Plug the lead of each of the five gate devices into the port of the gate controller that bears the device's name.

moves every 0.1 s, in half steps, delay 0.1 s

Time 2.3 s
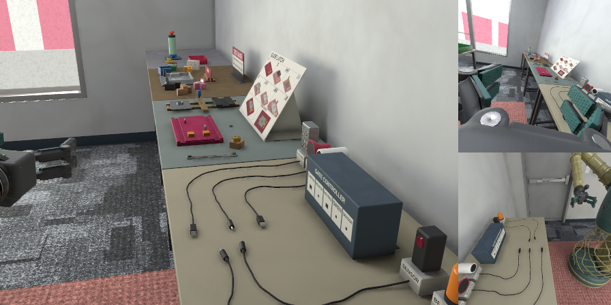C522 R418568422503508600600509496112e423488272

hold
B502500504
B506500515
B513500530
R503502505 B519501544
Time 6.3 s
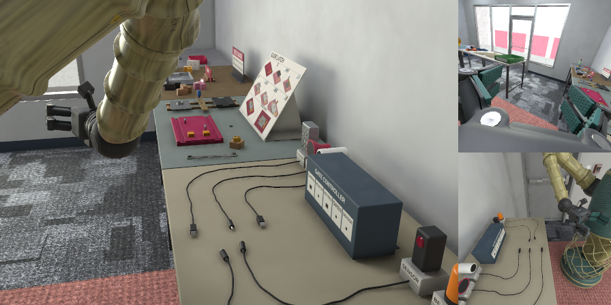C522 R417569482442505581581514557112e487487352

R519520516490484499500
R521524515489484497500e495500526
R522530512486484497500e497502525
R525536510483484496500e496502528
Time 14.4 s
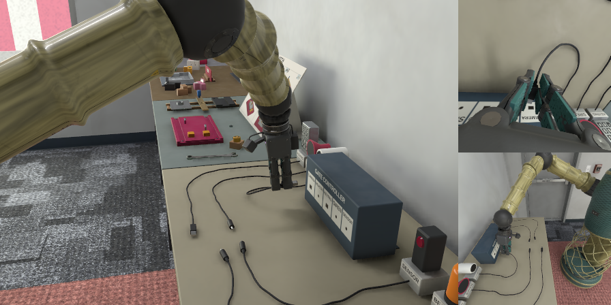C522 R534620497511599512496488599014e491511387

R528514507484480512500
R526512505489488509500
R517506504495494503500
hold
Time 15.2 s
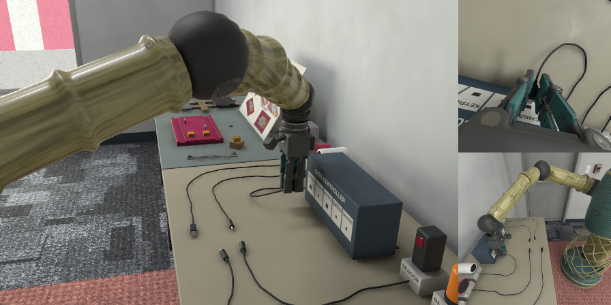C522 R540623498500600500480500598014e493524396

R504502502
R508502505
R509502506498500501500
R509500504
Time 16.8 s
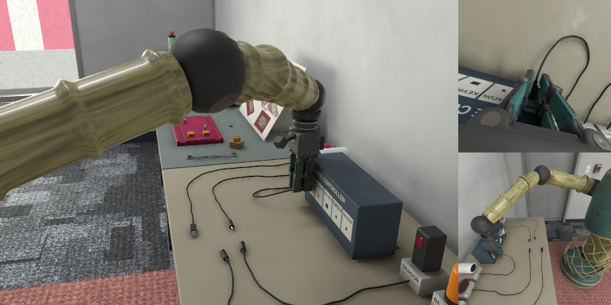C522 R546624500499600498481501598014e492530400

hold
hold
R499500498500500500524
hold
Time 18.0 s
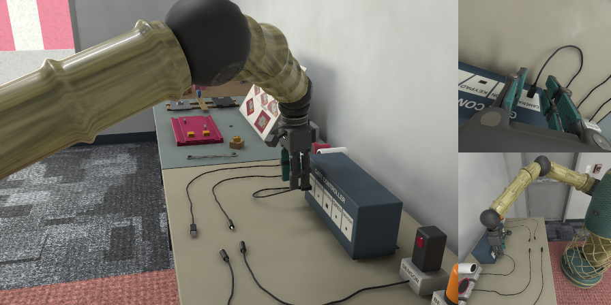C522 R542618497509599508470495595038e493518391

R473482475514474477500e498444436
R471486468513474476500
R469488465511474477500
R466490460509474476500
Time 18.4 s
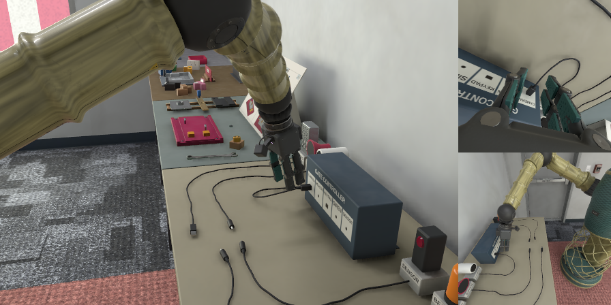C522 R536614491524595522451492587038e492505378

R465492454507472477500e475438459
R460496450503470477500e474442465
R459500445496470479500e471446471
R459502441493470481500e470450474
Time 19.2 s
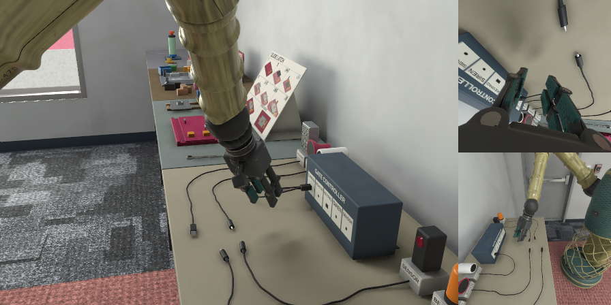C522 R519614467536587533418513556038e481482363

R467514450478470502500
R472516454475472506500
R475518459475472508500
R479518466475474513500
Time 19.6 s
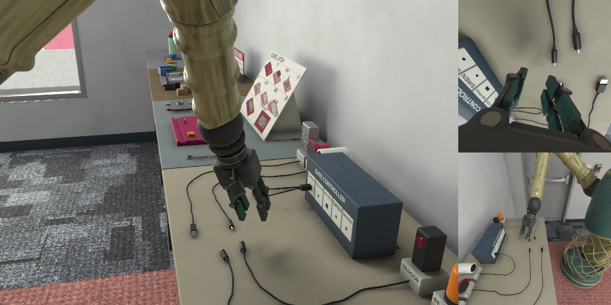C522 R513617456528593524408519534038e482481356

R482518471476474515500
R484518474477474516500e537546473
R485520479478474518500e537552480
R491520485478474518500e534550491
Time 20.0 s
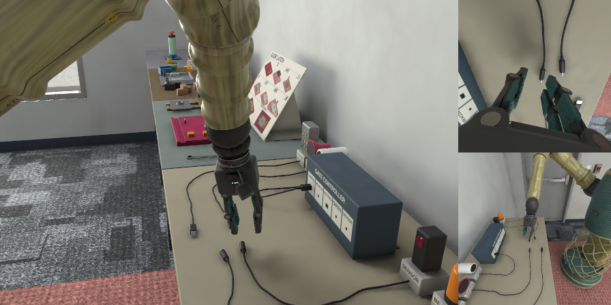C522 R509621450514598512402513512038e488488350

R494518490480476517500
R497516495484480517500
R497512499490488511500
hold
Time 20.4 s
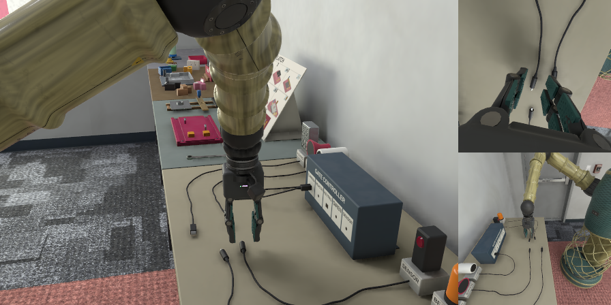C522 R508625448501600500400501494038e494498349

hold
R500498500500500500500
R500500500
hold
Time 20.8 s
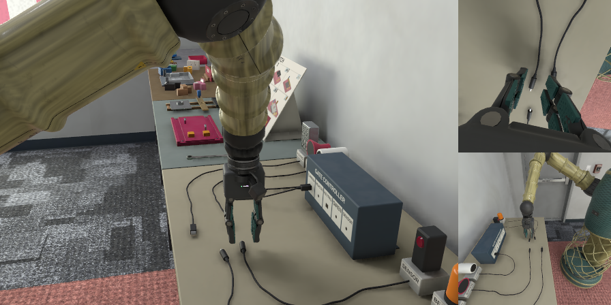C522 R507625448500600499400500493038e495499350

R500510500500500500493
R500530500500498500500
R501542502
R501542502e510524513
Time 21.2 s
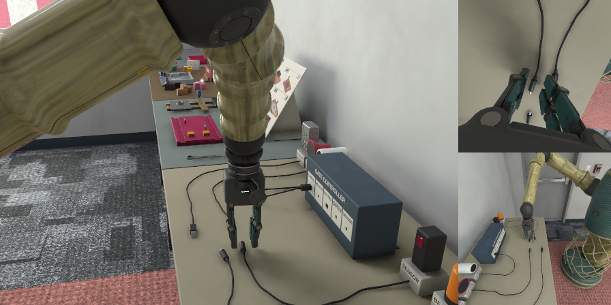C522 R508630448500600499400500493031e496500351

R498530501e510520508
R499518498
R500508500
hold
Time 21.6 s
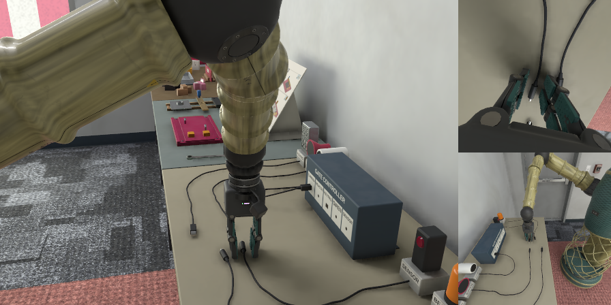C522 R508635448500600499400500493031e497504353

hold
R500500500500500500469
hold
hold
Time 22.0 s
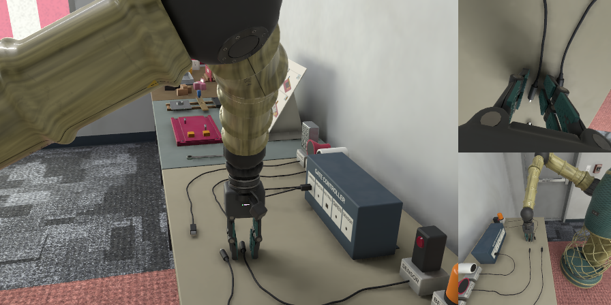C522 R508636448500600499400500493025e497504353

hold
hold
hold
R500480500502504496500
R503460501506510491500
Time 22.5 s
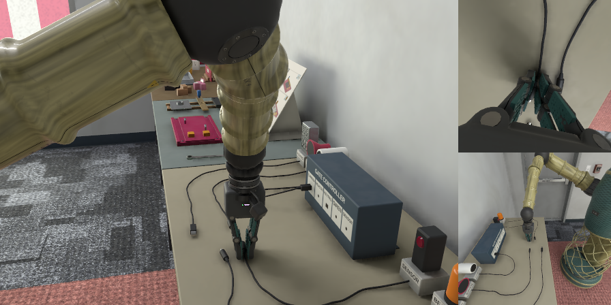C522 R508636448500600499400500493011e497504353

R504450500513516487500
R507456500517522482500e471448480
R510462501519526481500e467446488
R513468502520526483500
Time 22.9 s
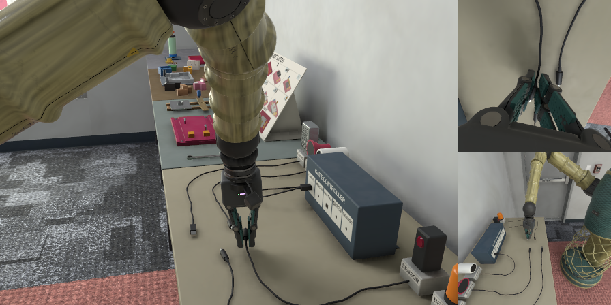C522 R509627448510599508401509504011e492494350

R514470501521526485500
R518472498521526485500
R522474498522528486500e465454508
R525478499522530489500e471464506
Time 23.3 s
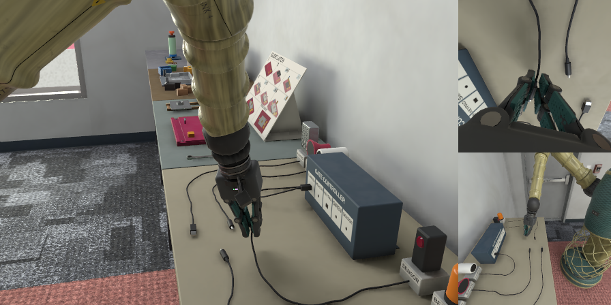C522 R512621448524595520405519526011e484483350

R528482499521530492500e479476504
R529484498520530495500e489488497
R533490496520532497500e503500489
R537492496517534501500e511510484
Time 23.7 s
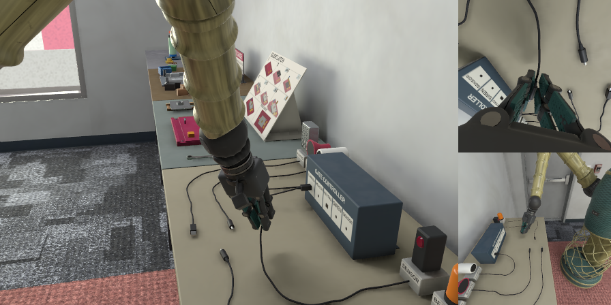C522 R518617448535589528415518549011e480478350

R540498497514534508500
R543500497510534513500
R541504498507534515500
R539506499503532520500e524530493
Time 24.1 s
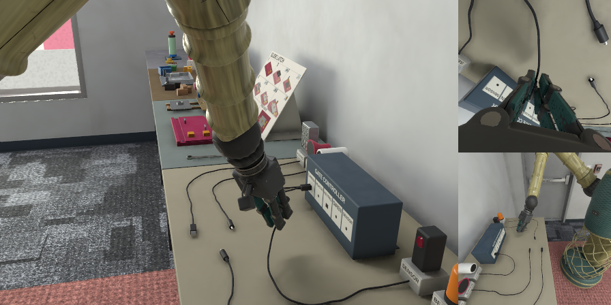C522 R527616447538588528429508570011e483481347

R539508499499530522500e529540487
R538510498497528523500e531544490
R535510500496528524500e532546495
R533510501494528525500
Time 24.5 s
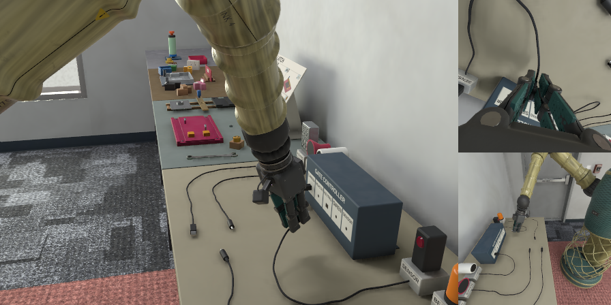C522 R535618446529594520447499585011e489489346

R534512502491526524500
R534514502490524525500
R534514502487524524500
R534512505488524522500
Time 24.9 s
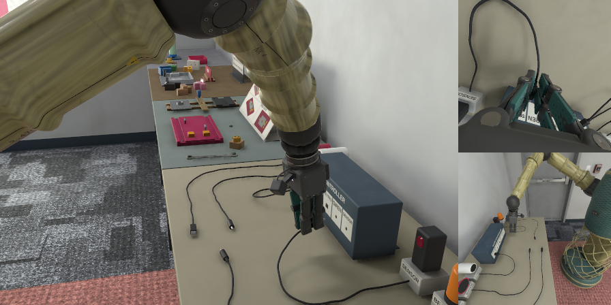C522 R543620447514599509466496594011e495499348

R534512505490520518500
R531512505493514511500
R518506503496506505500e510524513
R506500501
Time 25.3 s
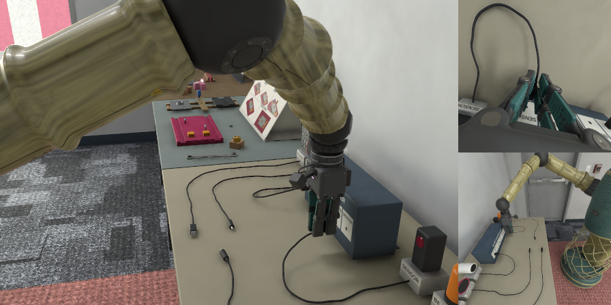C522 R550623448501600500480500598011e499508355

hold
hold
R506502501
R515504502499502503500
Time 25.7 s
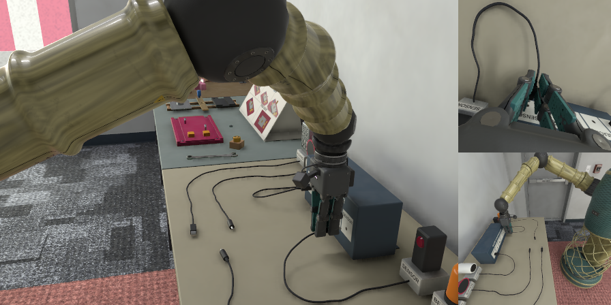C522 R551623448501600499480501598011e499509355

R518502503
R517500504
R514498503
R514498503
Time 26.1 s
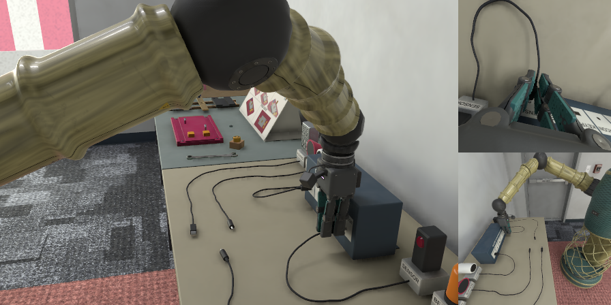C522 R554624448499600499481501598011e500511356

R518500503
R521500504
hold
hold
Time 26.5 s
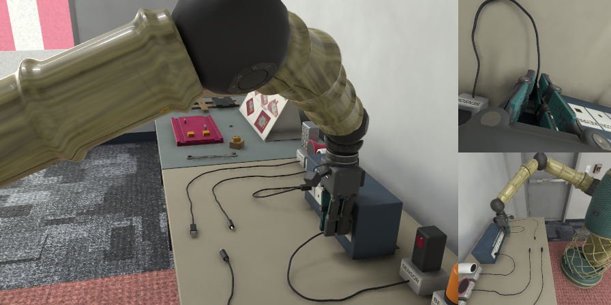C522 R556624449498600499481501598011e501513357

R503500501
R497500499
R496500500
R496500500
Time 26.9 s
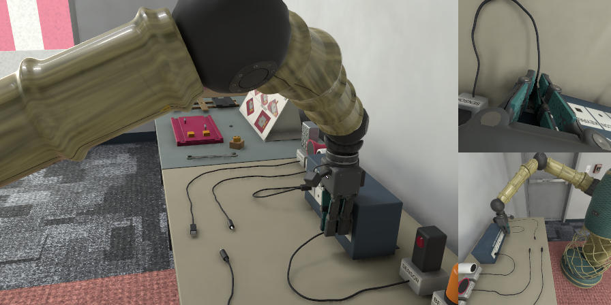C522 R556624449499600499481501598011e500512357

hold
hold
R496500500500500500527
hold
hold
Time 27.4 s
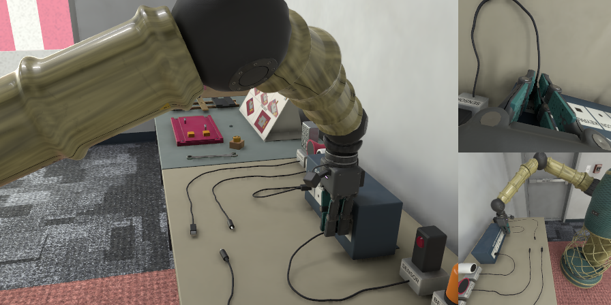C522 R556624449500600499481501598013e500511357

hold
R493492500
R482476502501504494500
R474466504503512486500e481454488
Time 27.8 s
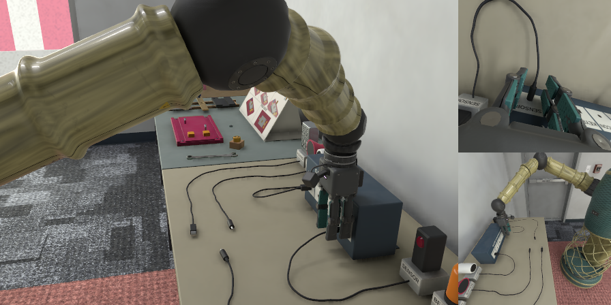C522 R555624449500600499481501598038e500511357

R472468508506520480500e472442493
R471476511510524478500
R471482513511526477500
R467484515514526477500
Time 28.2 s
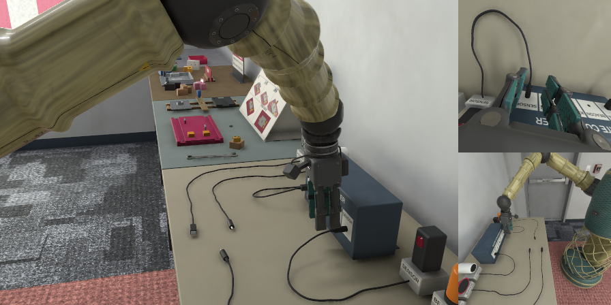C522 R550618450513599503494498600038e494499356

R464486517514526477500
R460488520515526479500
R458490523517526482500e435436559
R455492525519528486500e430442566
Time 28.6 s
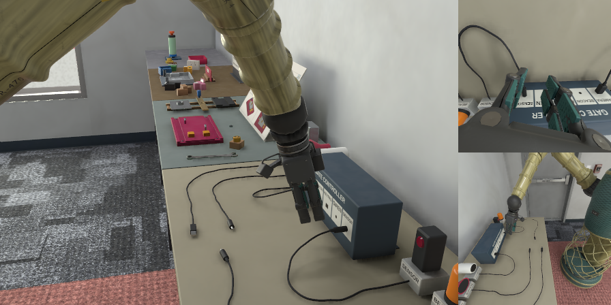C522 R542615454531595510512486598038e482484365

R453494526520528487500e420446584
R449498531523528491500
R445500533523530495500
R444502534522530501500
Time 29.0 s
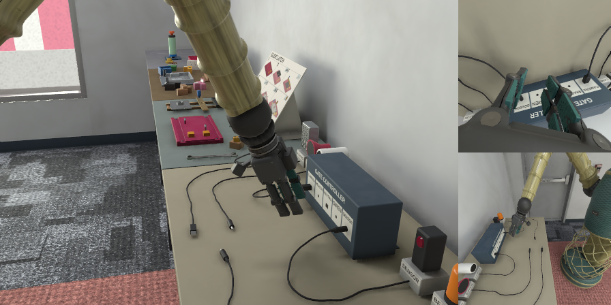C522 R533613459542589517529469590038e465472382

R444504534521530504500e423484580
R445508533520530509500e445492555
R446510535517530513500e476500526
R450512533513530518500e508504498
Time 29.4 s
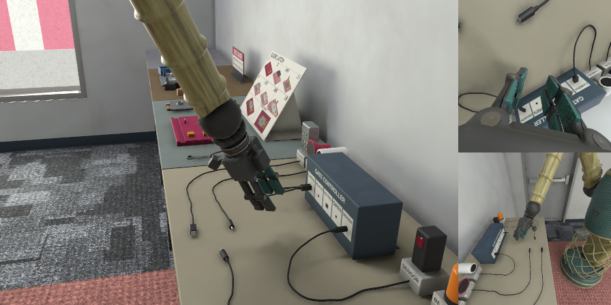C522 R521614467545587521549457576038e448467399

R455512530511528522500
R458512528507528524500
R462514526504528526500
R465516524501526525500
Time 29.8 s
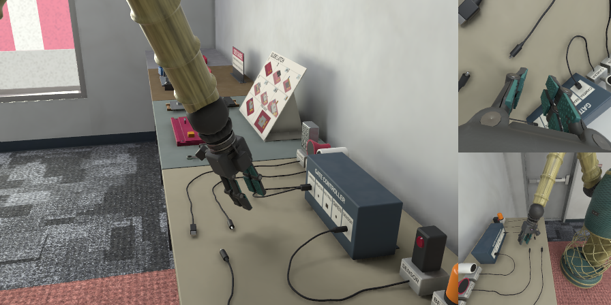C522 R510617473536591519570460559038e452469397

R469516519500526526500
R474516516497526525500e558538476
R480516513493526528500
R483518510492526526500
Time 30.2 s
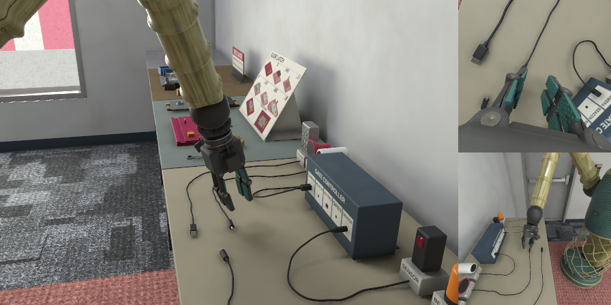C522 R503620478522597512587475543038e463476393

R486520508490526525500
R490516506489522521500
R495514503490518518500
R497510499494512513500
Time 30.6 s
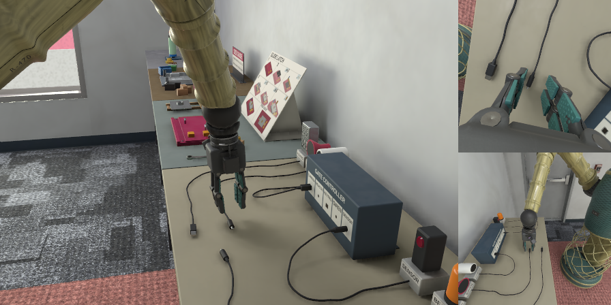C522 R500624479506600502596494527038e472485392

hold
R500500500500502500500
hold
hold
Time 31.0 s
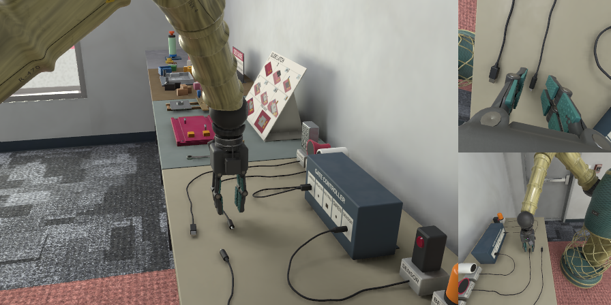C522 R500626479500600499598500521038e474488393

R501520502500500500493e508514505
R501536502500502500500e510522513
R499542503e508522516
R499534503e506518513
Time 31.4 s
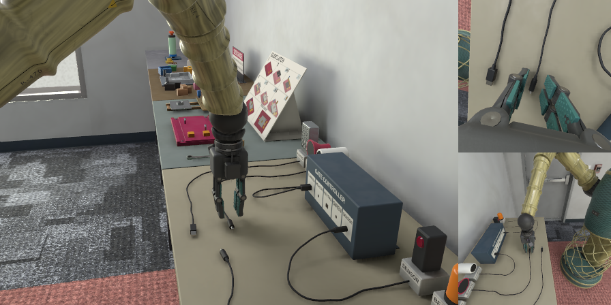C522 R500630479500600499598500520031e475491394

R499524498
R501514497
R500506500
hold
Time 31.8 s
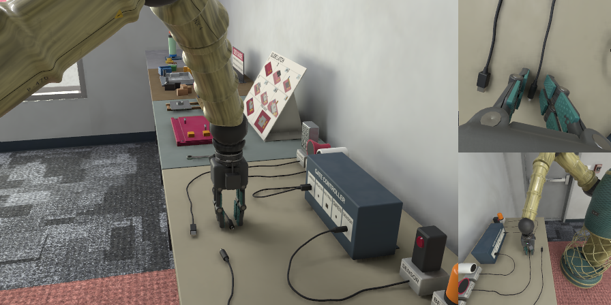C522 R500635479500600499598500520031e476494396

hold
R500500500500500500469
hold
hold
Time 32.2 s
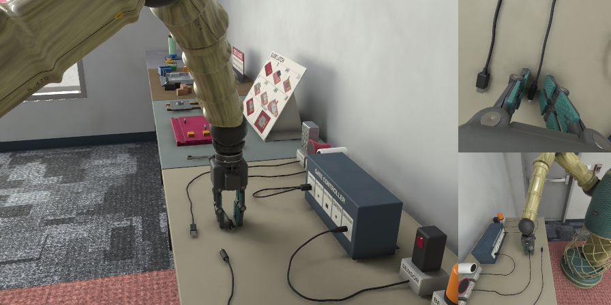C522 R500635480500600499598500520025e476494396

hold
hold
hold
R502478499501496494500
R503460498503490489500
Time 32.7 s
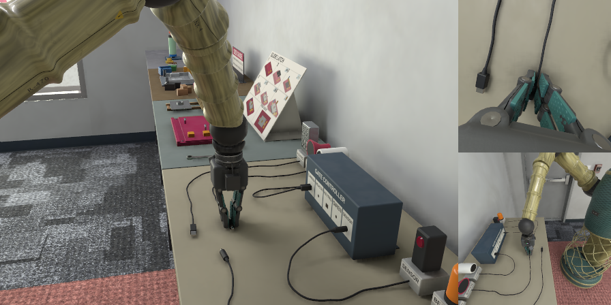C522 R500636480500600499598500520011e476494396

R504454495503484482500e466452495
R509460495503478477500
R512466493503474475500
R514468492500474474500
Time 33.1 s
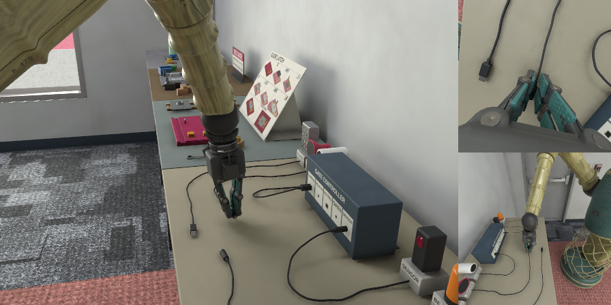C522 R502627479512599502594488531011e470484396

R517470490498474473500
R519474489498472473500
R522478486496472474500e440466525
R526478484492472475500e443474526
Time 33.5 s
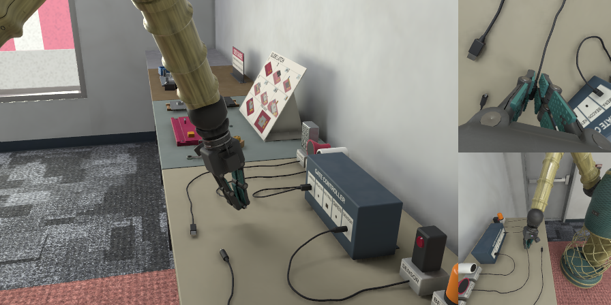C522 R506621477530595507582471549011e457475400

R529482482488472477500e450480526
R532484480487472480500e456484524
R533488477487472482500e473490517
R536492475483470484500e490496504
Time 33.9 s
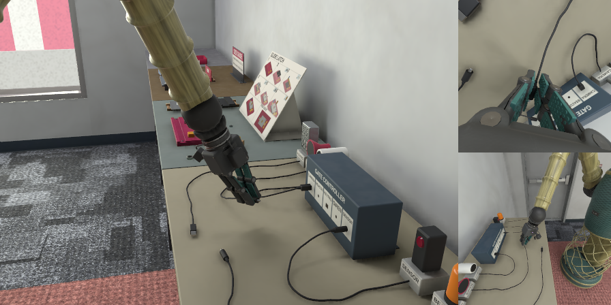C522 R512617473544589508564463567011e447470405

R539496476480470491500e516502488
R540498478479470496500e538508470
R542500477479470501500e561514451
R542504477480470505500
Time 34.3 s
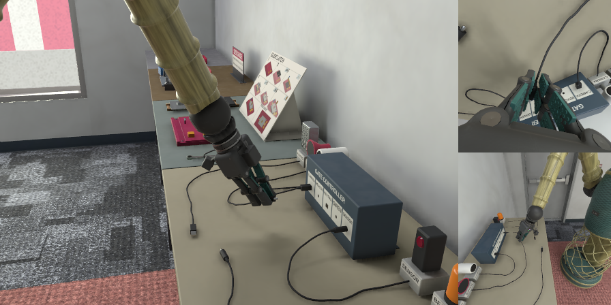C522 R520615468549587507544469584011e449471402

R542506477480470510500
R542508481482470513500
R537508484484472517500
R537508487486472520500
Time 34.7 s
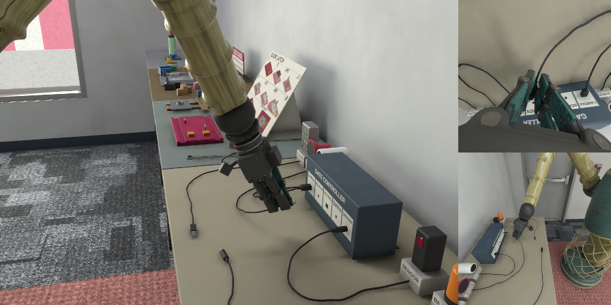C522 R529617463542591504525485596011e467476388

R537510487488472522500
R538512489489472523500e577568434
R535512492491472524500e569572444
R535510495494474525500e559574455
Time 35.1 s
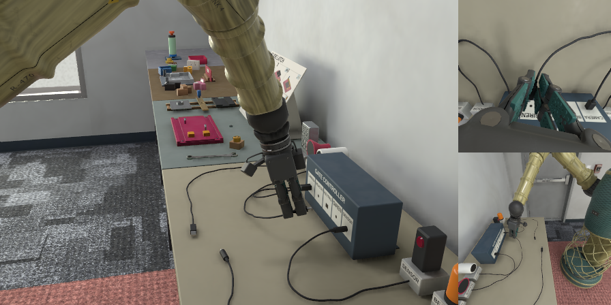C522 R537619461526597501506497600011e484489372

R534510498494474525500e552576466
R533512501497474525500
R532514502498480520500
R530512503498488513500
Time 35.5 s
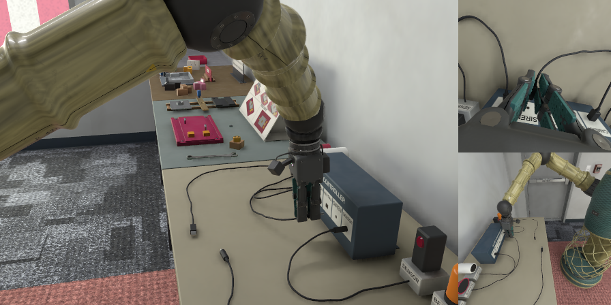C522 R544622460507600500487501599011e496505365

R517506504499494506500
hold
hold
hold
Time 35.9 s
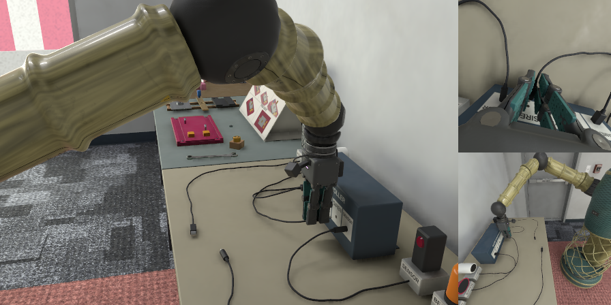C522 R548624460500600499481501598011e499511365

R508500502500498500500
R514502503
R517502504
R517498504500500500500
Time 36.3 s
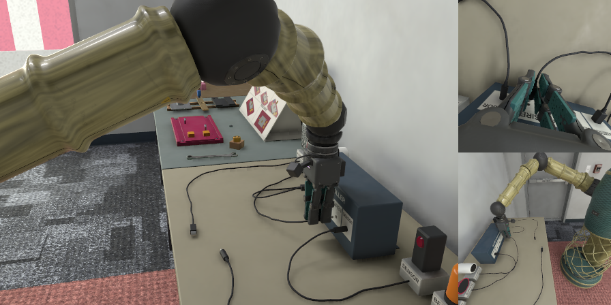C522 R550624461500600499480501598011e499512366

R517498504
R517498504
R518500503
R524500504
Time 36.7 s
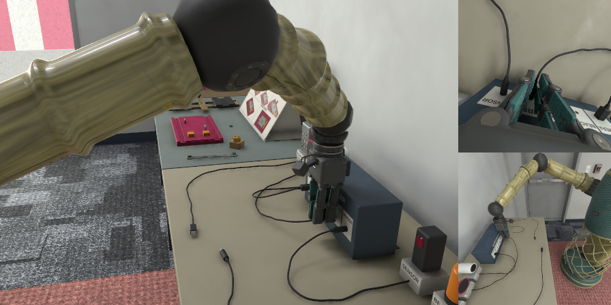C522 R552624461499600499480501598011e499514367

hold
hold
hold
hold
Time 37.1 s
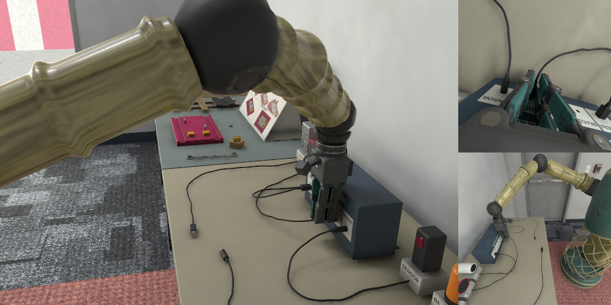C522 R553624462498600498480501598011e499515368

R521500504
R524500504
R524500504
hold
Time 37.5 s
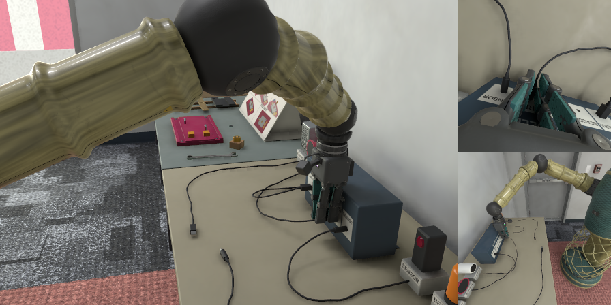C522 R554624462498600498480501598011e500516368

hold
R508500502e502496492
R497500499
R494498499
